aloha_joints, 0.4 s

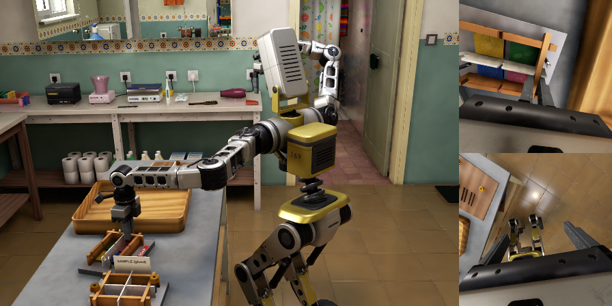R joints 156 38 -121 96 -41 101 -131, 356 -190 363, 0 0 -100, 0 -100 0, 110. L joints 89 120 -94 86 -89 86 -2, 143 668 54, 0 0 -100, 54 -84 0, 10. Torso joints 308. Base. Camera -1089 1285 831, 71 -61 -35, -66 -75 -3
[1.560, 2.099, -1.632, 1.498, -1.560, 1.502, -0.036, 0.09, 2.716, 0.659, -2.112, 1.669, -0.712, 1.765, -2.295, 1.00, 0.308, 0.000, 0.000, 0.000]

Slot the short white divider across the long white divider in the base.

[1.555, 2.102, -1.614, 1.502, -1.558, 1.514, -0.035, 0.12, 2.717, 0.659, -2.112, 1.669, -0.712, 1.766, -2.295, 1.00, 0.308, 0.000, 0.000, 0.000]
